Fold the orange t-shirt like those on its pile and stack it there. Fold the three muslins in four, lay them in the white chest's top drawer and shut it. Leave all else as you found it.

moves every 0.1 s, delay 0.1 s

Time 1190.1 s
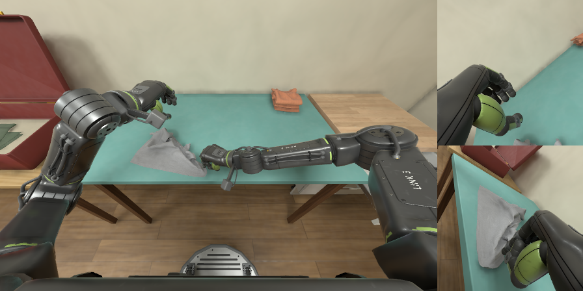C548 R486624337467592520421462548000t521544580i518545624m506543575r490541566l478539560e592562307 L462564348514585551478553418028t515475625i521431625m504431625r488431621l472429609e397590289 E500548

hold
hold
hold
Rt499500507i499510503m500500504
Rt498492528i498530505m499503520r500498513l501498505
Rt495469543i500546504m498524542r499508537l500501527
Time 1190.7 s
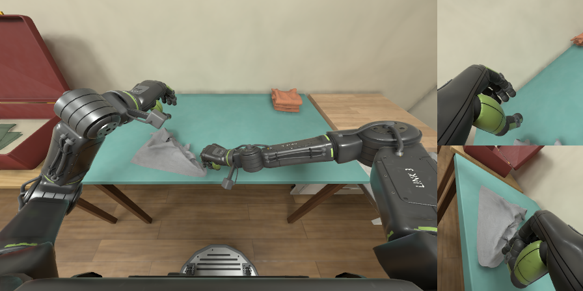C548 R486623337468593519420462547000t521544583i517549625m506543577r490540567l478538560e591561307 L462564348514585551478553418028t515475625i521431625m504431625r488431621l472429609e397590289 E500548

Rt495451536i502545500m498555545r498544554l497525546
Rt496452517i504535496m499553530r498561543l493561539
Rt499472502i502520496m500536509r499553519l494559519
Rt499487498i502511497m500518500r500524501l497542497
Rr500514497l501512495
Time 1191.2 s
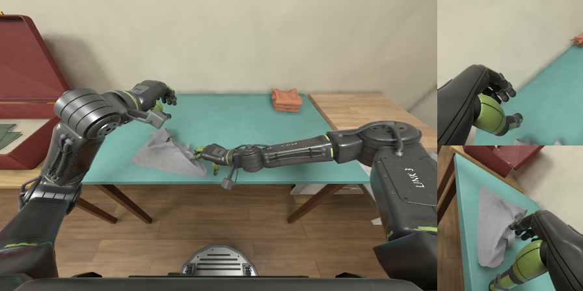C548 R486623337468593519420462547093t515492624i520602625m504598626r488597624l472594608e591561307 L462564348514585551478553418028t515475625i521431625m504431625r488431621l472429609e397590289 E500548

Rt500501500i501498501m500498500r500503498l501501499
R501500499t500515501i501489501m500489500r500491499l501491504
R502500498t500516501m500488500r500489500l500495502
R502499497500499499500t500513500i500489500m500488500r500488500l500490503
R502499497t500511500i500490500m500488500r500488500l500489502
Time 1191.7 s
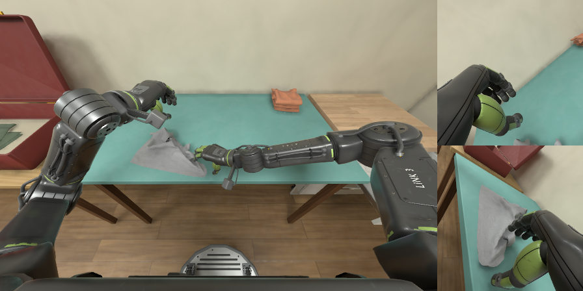C548 R486624337468593519420463547076t515503625i521594626m504593625r488593622l473593608e592561307 L462564348514585551478553418028t515475625i521431625m504431625r488431621l472429609e397590289 E500548

R502499497499499499500t500513500i500489500m500488500r500488500l500488501
R503500497499499498500t500513500i500489500m500488500r500488500l499494499
R503500496499499498500t500509500i500489500m500493500r500494500
R503500496499499499500t500502500i500494500m500495500r500495500l499502499
R503499497499499499500t500502500i500495500m500496500r500496500l500498500
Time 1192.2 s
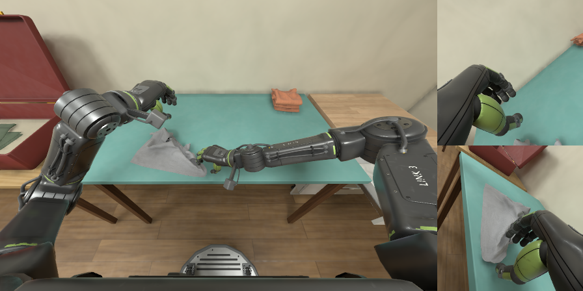C548 R487624335470594517418466546044t515518624i521578626m504577626r488578622l472579609e591558308 L462564348514585551478553418028t515475625i521431625m504431625r488431621l472429609e397590289 E500548

R503499497m500498500l500497500
R503500496500499499500t499500500m500498500r500499500l500500499
R503500497499499498500t500504499i500497499m500498499r500499500l500499500
R502499497499499498500t500501500i500499500m500499500
R502499497499499499500i500499500
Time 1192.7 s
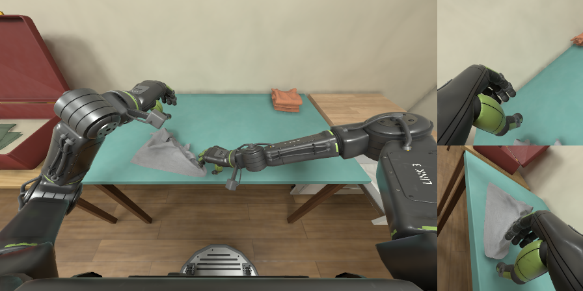C548 R489624334472595515417468545038t515520624i521574625m504573625r488575622l472578609e591556308 L462564348514585551478553418028t515475625i521431625m504431625r488431621l472429609e397590289 E500548

R503500496499499499500
R503500497500499499500
R503500497500499499500
R503500497499499498500
hold
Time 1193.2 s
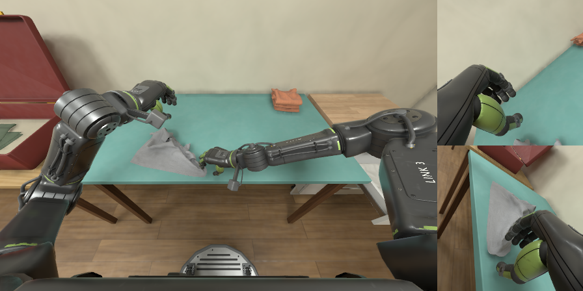C548 R490625333474596514415471544038t515520624i521574625m504574625r488574622l472577610e591553308 L462564348514585551478553418028t515475625i521431625m504431625r488431621l472429609e397590289 E500548

R501499498500499499500
R501499498
hold
hold
hold
R499501499499500499500
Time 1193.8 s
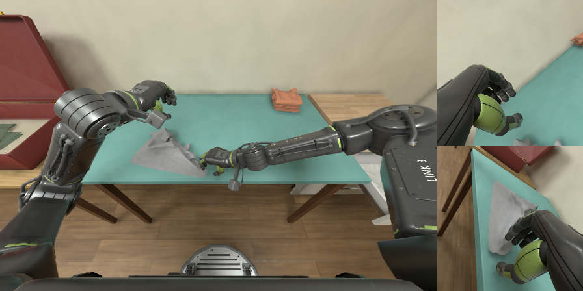C548 R491625332475596513414472543038t515520624i521574625m504574625r488574622l472577610e591551308 L462564348514585551478553418028t515475625i521431625m504431625r488431621l472429609e397590289 E500548

R498502500
R497503501499500498500
R497504501499500497500
R497503501499500498500
R498503501499500498500
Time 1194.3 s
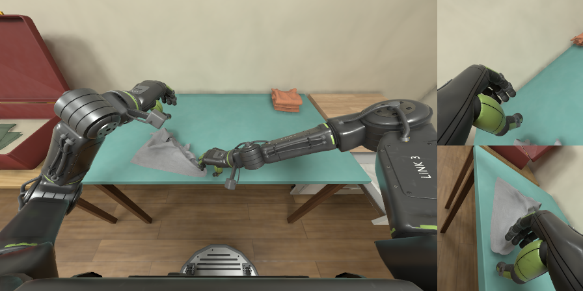C548 R489627333479597511413476544038t515520624i521574625m504574625r488574622l472577610e587550310 L462564348514585551478553418028t515475625i521431625m504431625r488431621l472429609e397590289 E500548

R498504501499500498500
R498504501499500498500
R498504500498500498500
R498503500499500497500
R498503500499500497500
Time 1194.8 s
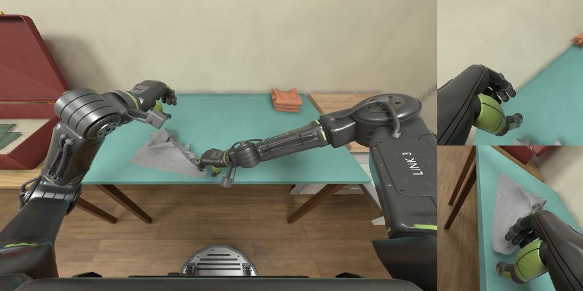C548 R488630333483598508412481544038t515520624i521574625m504574625r488574622l472577610e583548311 L462564348514585551478553418028t515475625i521431625m504431625r488431621l472429609e397590289 E500548

R497504501499500498500
R498504501499500498500
R499504499499500498500
R499504500499500498500
R498504500499500498500
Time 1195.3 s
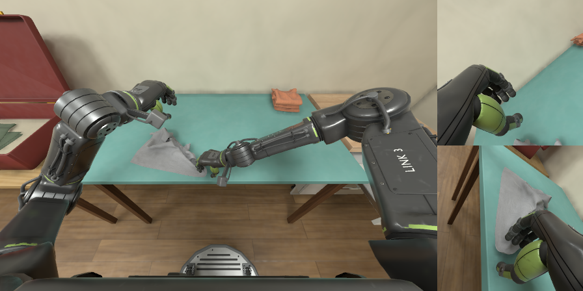C548 R487632334487599506412486545038t515520624i521574625m504574625r488574622l472577610e578546313 L462564348514585551478553418028t515475625i521431625m504431625r488431621l472429609e397590289 E500548

R498504500499500498500
R499504500499500498500
R499504501499500498500
R499504501499500498500 L501499499
R499504499499500498500
